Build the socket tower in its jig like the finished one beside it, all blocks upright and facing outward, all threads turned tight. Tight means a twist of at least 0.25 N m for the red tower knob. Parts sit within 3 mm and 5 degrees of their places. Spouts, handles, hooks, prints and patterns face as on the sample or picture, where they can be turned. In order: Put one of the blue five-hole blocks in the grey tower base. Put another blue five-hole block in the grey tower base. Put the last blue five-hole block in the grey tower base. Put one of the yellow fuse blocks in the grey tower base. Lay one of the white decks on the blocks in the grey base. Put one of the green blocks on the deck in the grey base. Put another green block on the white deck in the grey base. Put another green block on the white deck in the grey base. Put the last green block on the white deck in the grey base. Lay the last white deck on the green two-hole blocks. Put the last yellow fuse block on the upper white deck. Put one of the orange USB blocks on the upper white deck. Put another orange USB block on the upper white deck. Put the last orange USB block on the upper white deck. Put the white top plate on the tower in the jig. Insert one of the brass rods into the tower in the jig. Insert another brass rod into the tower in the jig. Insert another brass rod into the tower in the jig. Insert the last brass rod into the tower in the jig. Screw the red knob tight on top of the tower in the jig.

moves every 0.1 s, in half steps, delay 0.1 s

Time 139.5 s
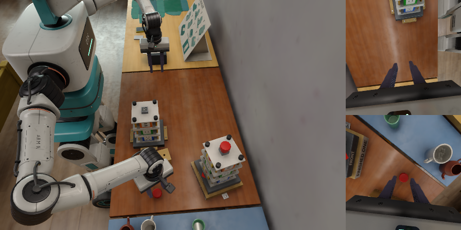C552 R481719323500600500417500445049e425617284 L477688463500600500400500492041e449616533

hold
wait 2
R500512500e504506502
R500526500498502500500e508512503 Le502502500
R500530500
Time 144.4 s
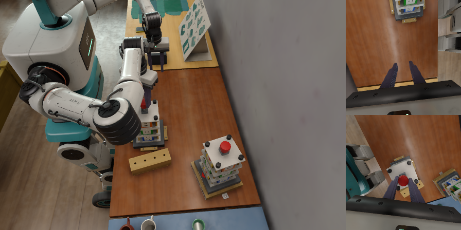C552 R468671395500600500590500457035e467597320 L477688463500600500400500492041e449616533

R500516500
R500512500
R500510500
R500510500
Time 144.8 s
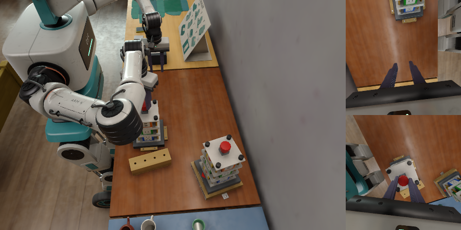C552 R468674395500600499590500457035e468599321 L477688463500600500400500492041e449616533

R500506500
hold
hold
R500506500500544500506e498490502
R500506500500590500500
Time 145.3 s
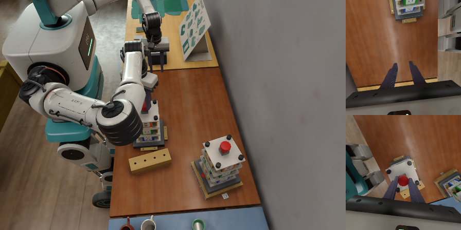C552 R467675395500600500588500453035e468599321 L477688463500600500400500492041e449616533

R500506500500606500500
R500506500500606500500e498486504
R500504500500606500500
R500504500500608500500
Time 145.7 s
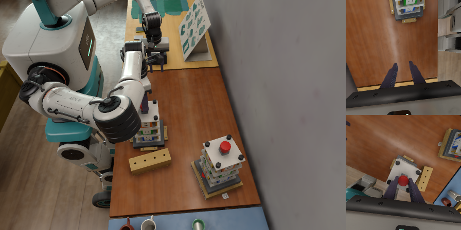C552 R468675395500600500529500404035e468596321 L477688463500600500400500492041e449616533

R500504500500608500500e497488506
R500504500500608500500
R500504500500608500500e496482506
R500504500500606500500
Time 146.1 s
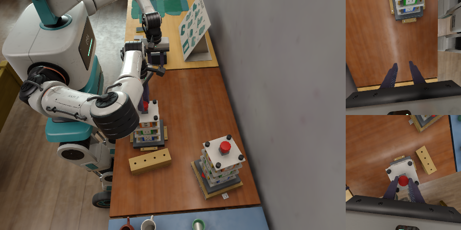C552 R468675395500600500451500413035e467593321 L477688463500600500400500492041e449616533

R500504500500606500500
R500504500500608500500e495482508
R500504500500608500500
R500504500498608500500
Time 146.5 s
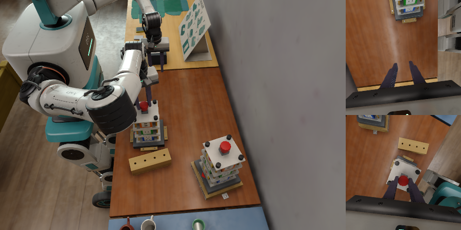C552 R468675395500600500403500475035e466589322 L477688463500600500400500492041e449616533

R500504500498608500500
R500502500500606500500e493480507
R500502500500606498500
R500502500500608498500
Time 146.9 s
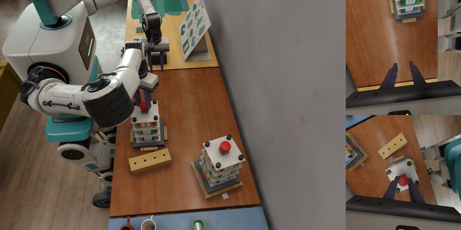C552 R467675395500600500415500553035e465585323 L477688463500600500400500492041e449616533

R500502500500608500500e493478509
R500502500498606500500
R500502500498606500500
R500502500498606500500e491476513
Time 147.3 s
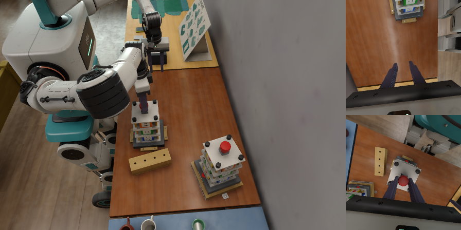C552 R467675395499600500480500598035e463581325 L477688463500600500400500492041e449615533

R500502500498606498500
R500502500498606500500
R500502500498606500500e490472517
R500502500498606500500
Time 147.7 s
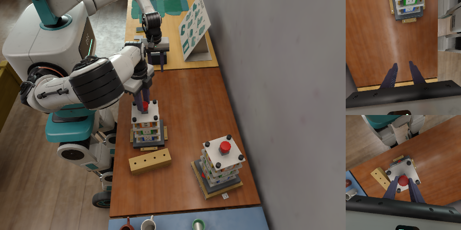C552 R467675395500600500557500582035e461576327 L477688463500600500400500492041e449616533

R500502500498606500500
R500500500500598500500e486470521
R500500500500560500500
hold
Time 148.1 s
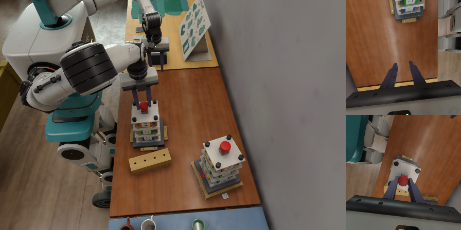C552 R468675395500600500597500522035e458569331 L477688463500600500400500492041e449615533

R500500500500504500500
hold
hold
R500500500500500500510
R500500500500500500509
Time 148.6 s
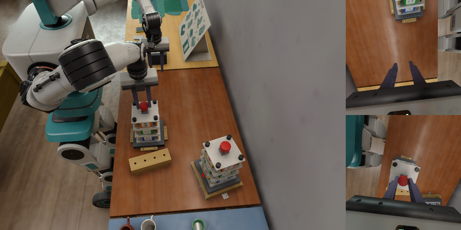C552 R468675395500600500598500518035e458568332 L477688463500600500400500492041e449615533

hold
R500500500500492500500
R500500500500454500500
R500502500500414502500
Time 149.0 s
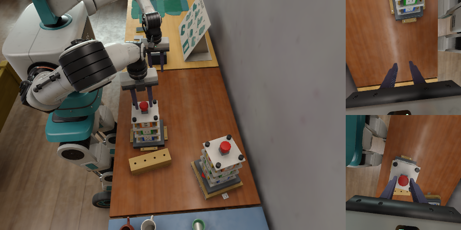C552 R467675395500600500597500525044e458569332 L477688463500600500400500492041e449615533

R500502500500396502500
R502500500500392500500
R502500500500392500500
R500500500500392500500e509522489
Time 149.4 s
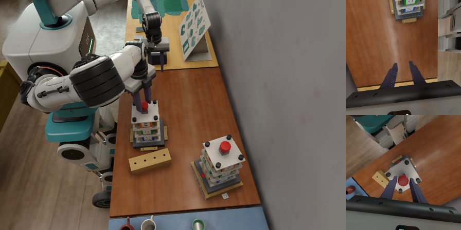C552 R468675395500600499551501586044e461575328 L477688463500600500400500492041e449615533

R500500500500392500500
R500500500502392500500
R500500500500392502500e509522489
R500500500500392500500
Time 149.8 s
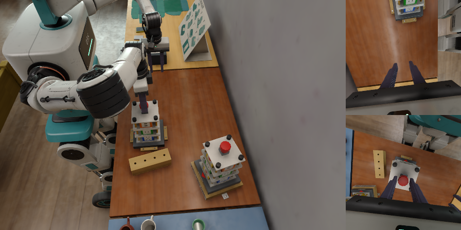C552 R468675395500600500471500596044e463581325 L477688463500600500400500492041e449616533

R500500502500392500500
R498502498500392500500e505518492
R500500500500392500500
R500500500500392502500
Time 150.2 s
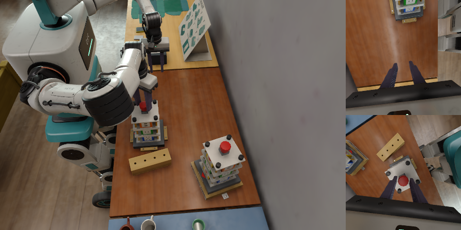C552 R468675395500600499410500544044e465585324 L477688463500600500400500492041e449616533

R500500500500392502500e506520495
R500500500500392500500
R500500500500392500500e504514496
R500500500500392502500
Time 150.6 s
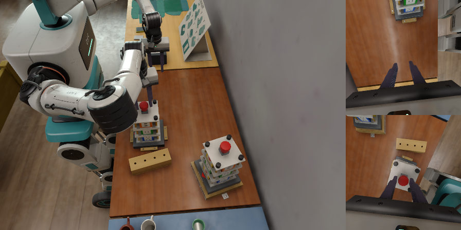C552 R467675395500600499407500464044e466590323 L477688463500600500400500492041e449615533

R500500500500394502500
R500500500500394500500e503512494
R500500500500392500500
R500500500500392500500
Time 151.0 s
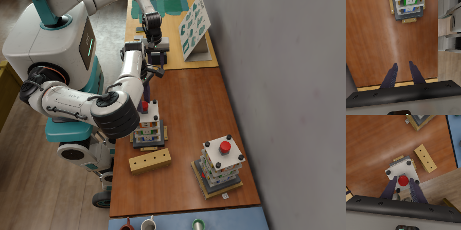C552 R467675395500600499462500407044e467593322 L477688463500600500400500492041e449616533

R500502500500392502500e504514498
R500500500500392502500
R500500500500392500500
R500500500500392500500e502510498
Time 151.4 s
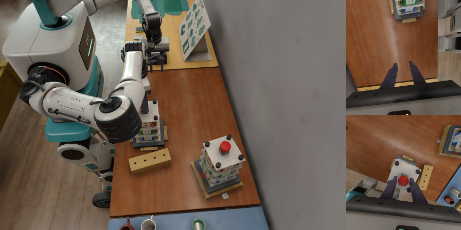C552 R468675395500600500542500409044e468596321 L477688463500600500400500492041e449616533

R500500500500392500500
R500500500500400500487
R500500500500436500500
hold
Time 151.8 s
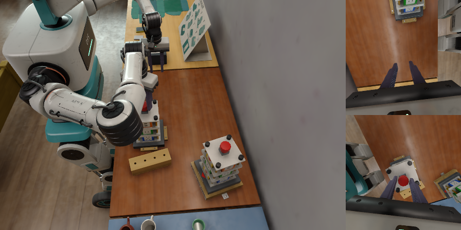C552 R467675395500600500593500463044e468599321 L477688463500600500400500492041e449616533

hold
R500500500500508500500
R500500500500546500500e498488502
R500500500500588500500
